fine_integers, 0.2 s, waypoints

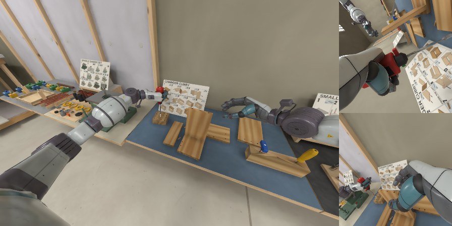R 725 -66 1106, -4 86 -50, 99 10 8, 46, tips 21 24 153, 30 91 155, 6 91 154. L 904 337 1042, 96 -26 -7, 26 96 -5, 0, tips 14 -51 143, 28 -40 132, 8 -41 98. Base. Head 22 38. Camera 200 32 1447, 73 29 -62, 37 -93 0
72539,-6562,110609,-14703,-17038,-9376,4637,2112,2432,15339,3024,9111,15453,560,9109,15422,90367,33715,104166,1798,16355,-2407,0,1372,-5110,14327,2767,-3993,13218,757,-4091,9758,0,0,0,3776,6657

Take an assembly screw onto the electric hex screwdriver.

73719,-6290,103582,-14001,-15491,-10559,4639,2111,2396,15339,3026,9112,15450,561,9110,15417,90338,33710,104372,1794,16371,-2427,0,1788,-7606,13212,2675,-3460,12782,852,-3852,9263,82,33,-1,3715,6649
